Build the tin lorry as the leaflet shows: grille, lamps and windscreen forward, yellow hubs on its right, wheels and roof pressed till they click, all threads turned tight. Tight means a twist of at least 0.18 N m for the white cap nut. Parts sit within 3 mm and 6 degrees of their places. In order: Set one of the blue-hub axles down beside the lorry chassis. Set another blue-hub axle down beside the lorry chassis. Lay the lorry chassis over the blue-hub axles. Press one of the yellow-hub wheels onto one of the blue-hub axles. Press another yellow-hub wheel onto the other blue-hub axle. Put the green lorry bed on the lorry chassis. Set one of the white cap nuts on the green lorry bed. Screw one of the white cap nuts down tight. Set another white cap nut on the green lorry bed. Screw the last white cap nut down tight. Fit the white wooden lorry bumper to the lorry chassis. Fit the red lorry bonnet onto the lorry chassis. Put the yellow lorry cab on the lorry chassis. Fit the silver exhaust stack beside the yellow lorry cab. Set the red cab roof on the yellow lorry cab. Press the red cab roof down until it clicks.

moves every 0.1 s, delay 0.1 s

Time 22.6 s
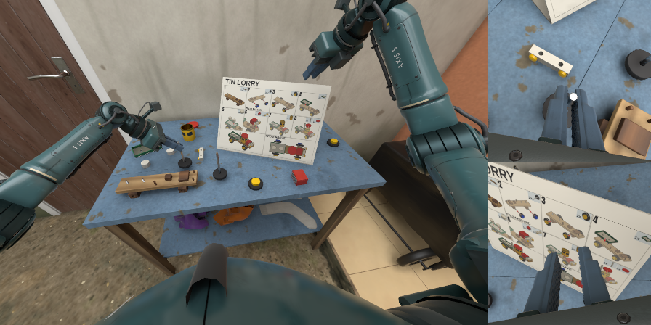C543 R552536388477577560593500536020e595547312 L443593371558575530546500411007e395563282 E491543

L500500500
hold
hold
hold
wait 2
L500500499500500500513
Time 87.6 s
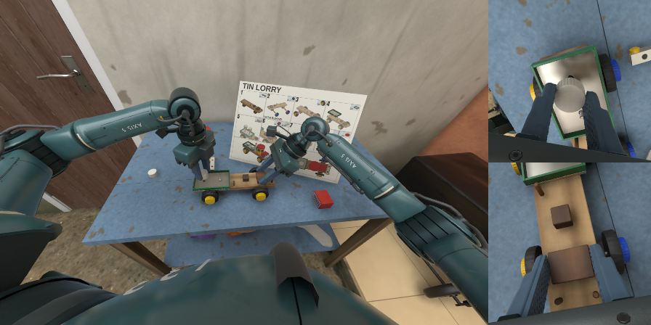C544 R515600340439579495492501600042e590576283 L469593336500600500543500590029e401551310 E513544

L500510500
L500509500
L500508500
L500507500
hold
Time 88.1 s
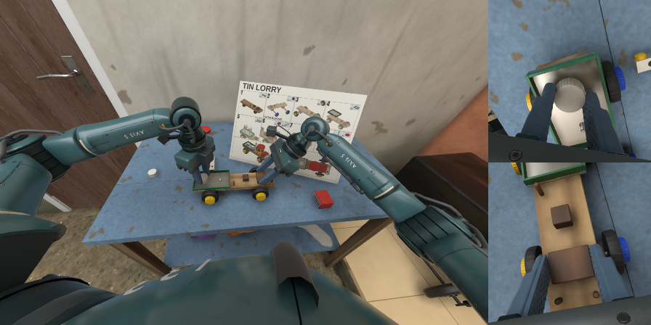C544 R515600340439579495492501600042e590576283 L469598336500600500543500590029e400553309 E513544

L500501500
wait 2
L500501500500524500505
L500501500500549500500e498495500
L500501500500558500500
L500501500501559500500
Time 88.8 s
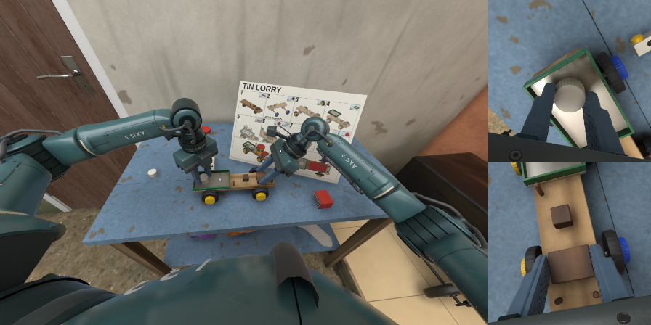C544 R515600340439579495492501600042e590576283 L469598336500600500572500569029e400552309 E513544

L500501500501559500500
L500501500500555500500
L500501500500542500500
L500501500500527500500
L500501500500520500500
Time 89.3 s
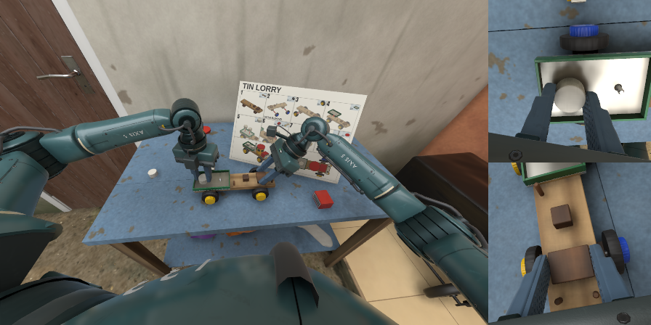C544 R515600340439579495492501600042e590576283 L469598336500600500597500475030e399551309 E513544

L501501500500519500500
L501501500500520500500
L501501500500523500500
L500501500500536500500e500494501
L500501500500547500500
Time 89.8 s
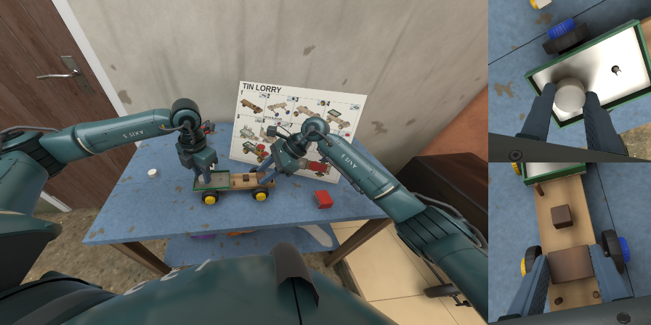C544 R515600340439579495492501600042e590576283 L469598336500600500579500439030e399551309 E513544

L500501500500540500500
L501501500501527500500
L501501500501521500500
L501501500500520500500
L501501500500519500500
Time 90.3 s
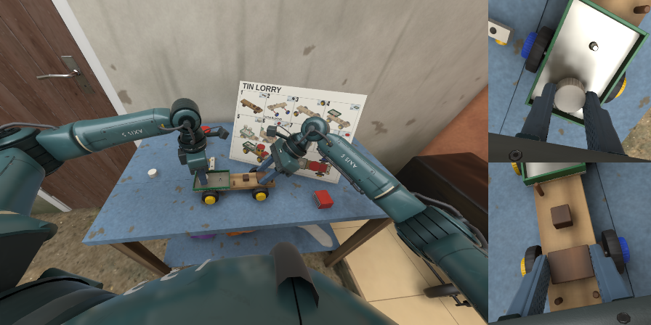C544 R515600340439579495492500600042e590576283 L468598336500600500526500404030e399549309 E513544

L501501500500519500500
L501501500500519500500
L501501500500519500500
L501501500501519500500
L501501500501520500500
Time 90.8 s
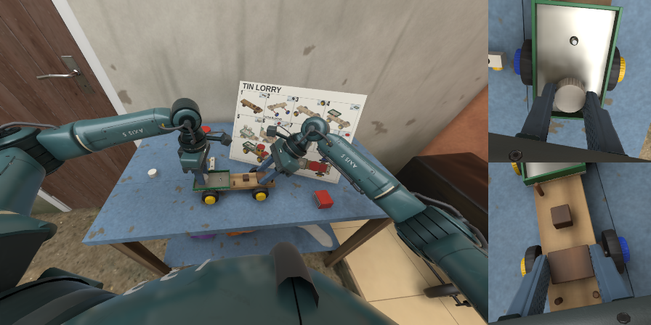C544 R515600340439579495492501600042e590576283 L469598336500600500490500401030e399549309 E513544

L501501500500520500500
L501501500500522499500
L501501500500535499500
L501501499500550500500
L501501499500557500500
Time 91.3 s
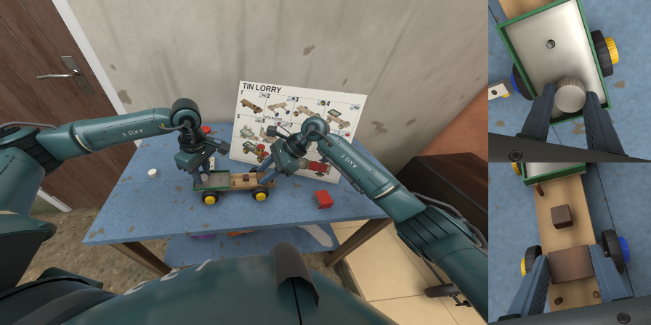C544 R515600340439579495492501600042e590576283 L468598336500600500445500416030e399548309 E513544

L501501499500556500500
L500501500500542500500e499496500
L500500500500528500500
L500500499500521500500
L501500499500519500500
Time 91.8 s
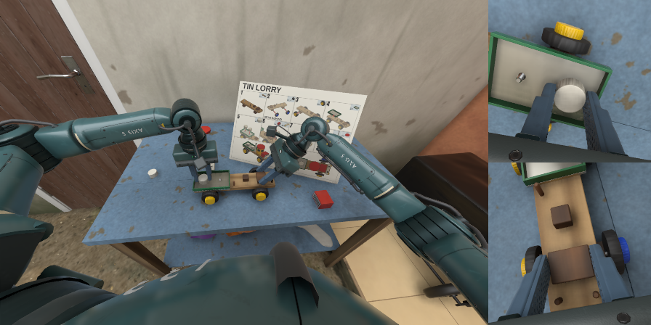C544 R515600340439579495492501600042e590576283 L469599336500600500401500488030e399547309 E513544

L501501500500519500500
L500500500500522500500
L500500500500536500500
L500500500500546500500
L500500500500532500500
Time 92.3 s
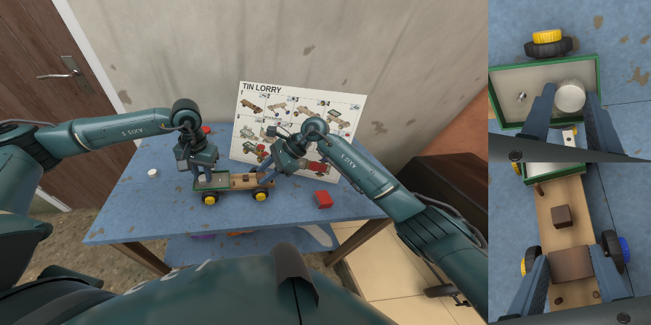C544 R515600340439579494492501600042e590576283 L469599336500600500406500535030e399547309 E513544

hold
hold
hold
L500500500500475500511
L500500500500451500500
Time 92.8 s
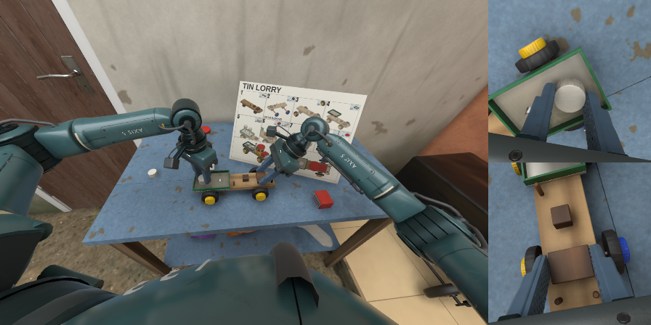C544 R515600340439579494492501600042e590576283 L469599336500600500420500560030e399547309 E513544

L500501500500443500500e500499500
L500501500500442500500
L500500500500441500500
L500500500500442500500
L500500500500442500500
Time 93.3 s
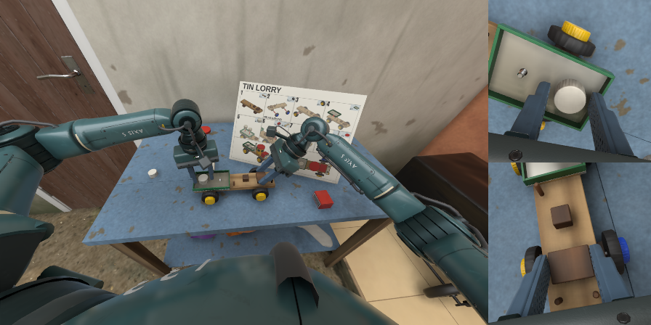C544 R515600340439579495492501600042e590576283 L469599336500600500408500461041e399548309 E513544

L500500500500441500500
L500500500500442500500
L500500500500445499500e501500500
L500500500500459499500
L500500500500472500500
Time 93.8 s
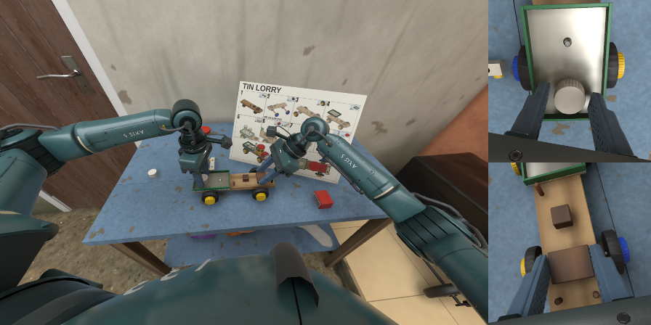C544 R515600340439579495492501600042e590576283 L469599336500600500492500400041e399549309 E513544

L500500500500479500500
L500500500500481500500
L500500500500481500500
L501500500500478500500
L500500500500465500500
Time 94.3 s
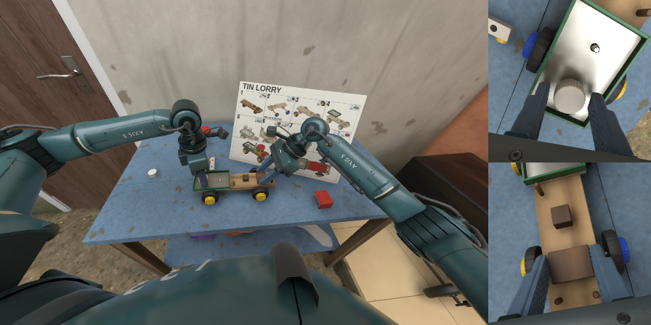C544 R515600340439579495492501600042e590576283 L469599336500600500536500407041e399550309 E513544

L500500500500450500500
L500500500499443500500e500501500
L500500500499442500500
L500500500500442500500
L500500500500442500500
